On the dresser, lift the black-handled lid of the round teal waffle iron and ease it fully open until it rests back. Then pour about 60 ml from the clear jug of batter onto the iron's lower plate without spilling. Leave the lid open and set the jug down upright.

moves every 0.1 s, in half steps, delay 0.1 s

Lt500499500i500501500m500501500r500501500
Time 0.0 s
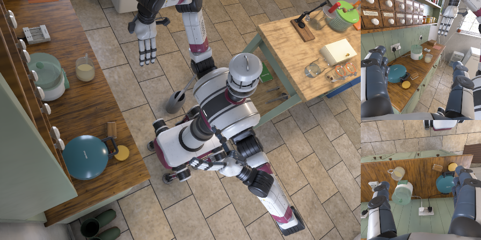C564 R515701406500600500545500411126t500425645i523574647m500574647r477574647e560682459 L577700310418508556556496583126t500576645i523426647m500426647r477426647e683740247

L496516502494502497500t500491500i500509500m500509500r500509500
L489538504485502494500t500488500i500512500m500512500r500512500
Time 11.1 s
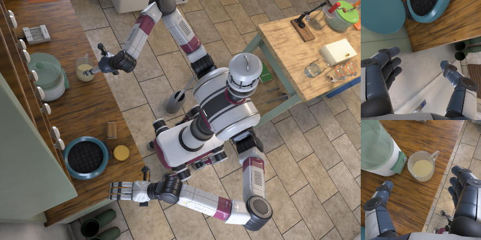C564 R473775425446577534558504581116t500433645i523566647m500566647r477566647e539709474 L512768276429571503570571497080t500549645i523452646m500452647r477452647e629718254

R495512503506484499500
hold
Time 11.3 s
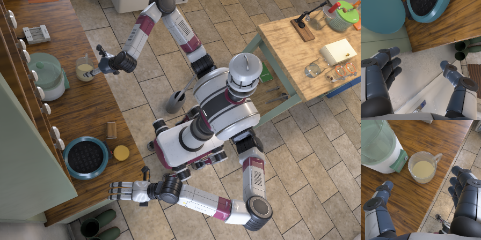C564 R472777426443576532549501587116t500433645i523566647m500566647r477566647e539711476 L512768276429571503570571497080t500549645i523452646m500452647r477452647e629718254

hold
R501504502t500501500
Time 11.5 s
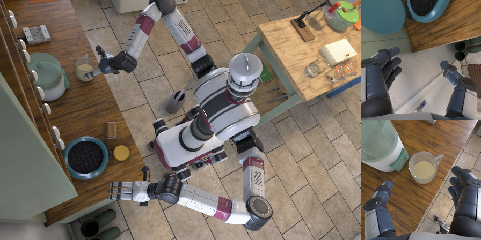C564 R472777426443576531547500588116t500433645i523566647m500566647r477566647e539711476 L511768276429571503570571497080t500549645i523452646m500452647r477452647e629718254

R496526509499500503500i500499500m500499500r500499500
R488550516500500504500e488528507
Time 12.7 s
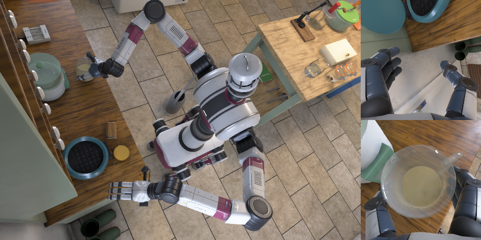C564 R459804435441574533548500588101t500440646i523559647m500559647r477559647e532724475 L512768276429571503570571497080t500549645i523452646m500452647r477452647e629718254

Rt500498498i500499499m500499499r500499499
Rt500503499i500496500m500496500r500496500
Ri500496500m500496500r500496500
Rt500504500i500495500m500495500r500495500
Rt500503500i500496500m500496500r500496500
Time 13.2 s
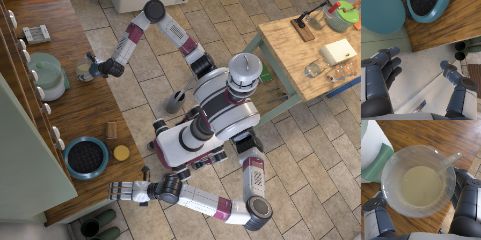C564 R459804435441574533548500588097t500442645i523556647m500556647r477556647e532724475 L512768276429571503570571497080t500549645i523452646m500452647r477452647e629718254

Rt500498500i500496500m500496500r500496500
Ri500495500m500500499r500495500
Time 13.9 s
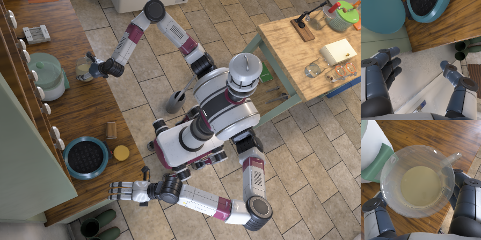C564 R459804435441574533548500588097t500440645i523548647m500555646r477550647e532724475 L512768276429571503570571497080t500549645i523452646m500452647r477452647e629718254

Rt500517501i500494500m500493501r500492500
Rt500526500i500489500m500488501r500487500
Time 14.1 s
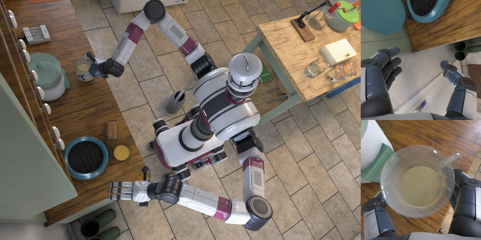C564 R459804435440574532548500588092t500443645i523547647m500553647r477549647e532724475 L511768276429571503570571497080t500549645i523452646m500452647r477452647e629718254

Rt500530498i500485499m500486500r500485499
R501496502t500528498i500484499
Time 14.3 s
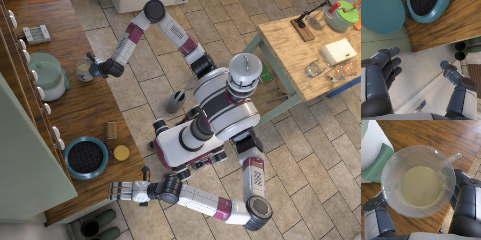C564 R459804435441574533548500588090t500444645i523547647m500552647r477549647e532724475 L511768276429571503570571497080t500549645i523452646m500452647r477452647e629718254

R501476502t500529498i500483499m500485500r500483499
R500452500
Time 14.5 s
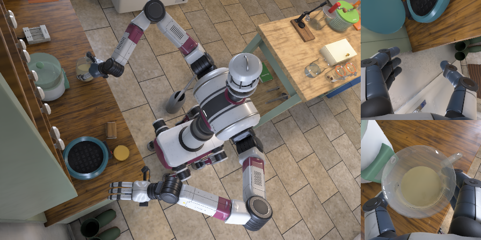C564 R459803436441574533548500588089t500445645i523547647m500552647r477549647e532723476 L511768276429571503571571497080t500549645i523452646m500452647r477452647e629718254

R501438497
R501440497
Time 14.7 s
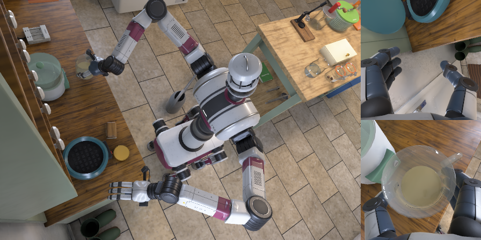C564 R459796435440574532548500588089t500445645i523547647m500552647r477549647e534721477 L511768276429570503570571497080t500549645i523452646m500452647r477452647e629718254

R500462500
hold
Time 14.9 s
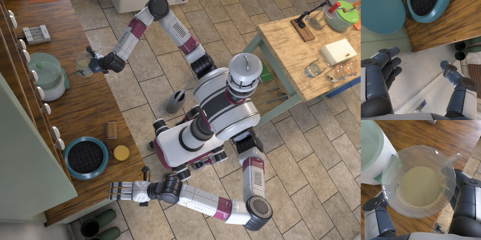C564 R459792435441574532548500588089t500445645i523547647m500552647r477549647e535719478 L511768276429570503570571497080t500549645i523452646m500452647r477452647e629718254

hold
hold
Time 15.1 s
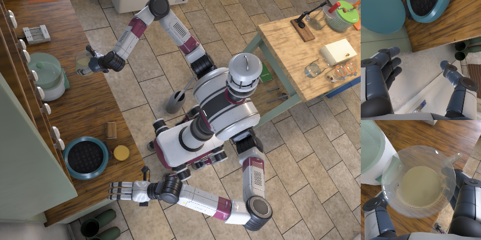C564 R459792435441574532548500588089t500445645i523547647m500552647r477549647e535719478 L511768276429571503570571497080t500549645i523452646m500452647r477452647e629718254

hold
R503492496501492502500
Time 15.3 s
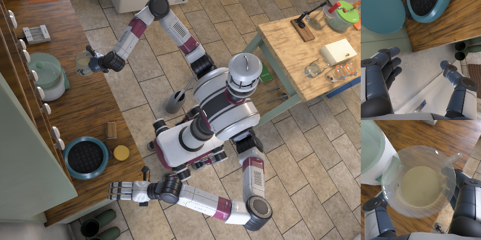C564 R459792435441574533548500588089t500445645i523547647m500552647r477549647e535719478 L511768276429571503570571497080t500549645i523452646m500452647r477452647e629718254

R507488492501484502500
R510484485498478501500
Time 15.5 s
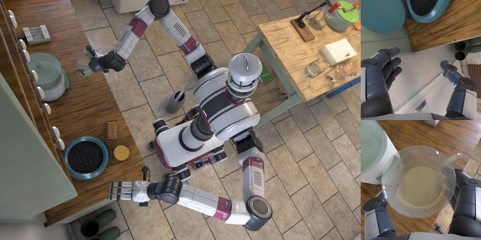C564 R459791435439573531545500589089t500445645i523547647m500552647r477549647e536719478 L511768276429571503571571497080t500549645i523452646m500452647r477452647e629718254

R512482475500472500500
R512480459500466500500
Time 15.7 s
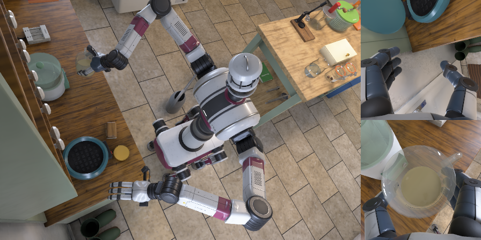C564 R461789432436573523534501594089t500445645i523547647m500552647r477549647e538719482 L511768276429571503570571497080t500549645i523452646m500452647r477452647e629718254

R512482448500464500500
R512482434500464500500
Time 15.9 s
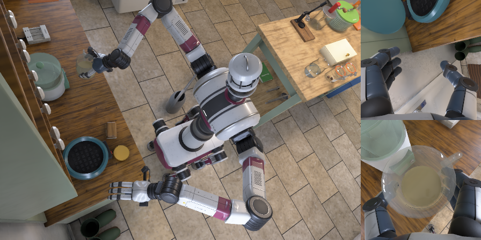C564 R462787426433573514522501598089t500445645i523547647m500552647r477549647e539719483 L511768276429571503570571497080t500549645i523452646m500452647r477452647e629718254

R511486425501464502500
R511488416504464503500
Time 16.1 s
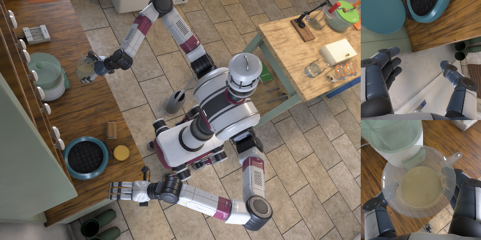C564 R463786418432573506509500600089t500445645i523547647m500552647r477549647e538718481 L511768276429571503570571497080t500549645i523452646m500452647r477452647e629718254

R510490410505466502500
R507490405505466502500e478486452
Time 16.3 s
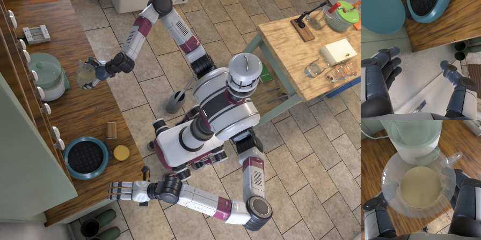C564 R464785409431572499496498600089t500445645i523547647m500552647r477549647e537715477 L511768276429571503570571497080t500549645i523452646m500452647r477452647e629718254

R507492400506464503500
R507494400509466504500
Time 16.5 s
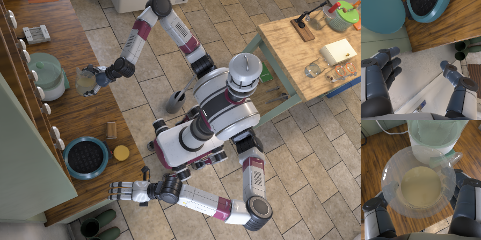C564 R465784398431572492483495598089t500445645i523547647m500552647r477549647e534714471 L511768276429571503570571497080t500549645i523452646m500452647r477452647e629717254

R504494400512466505500
R502494399514468504500
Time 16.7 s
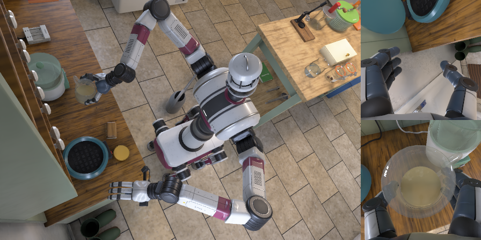C564 R465784387431571487472490595089t500445645i523547647m500552647r477549647e532712464 L511768276429571503570571497080t500549645i523452646m500452647r477452647e629717254

R501496402516468505500
R501496406518470504500
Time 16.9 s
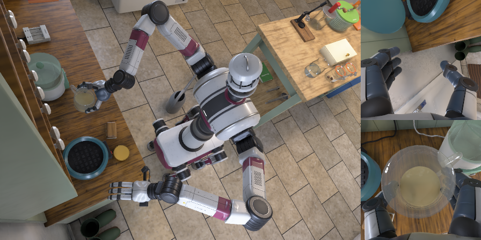C564 R465783377432571483461484591089t500445645i523547647m500552647r477549647e530710455 L511768276429571503570571497080t500549645i523452646m500452647r477452647e629717254

R499496411519470506500
R498496417522472506500
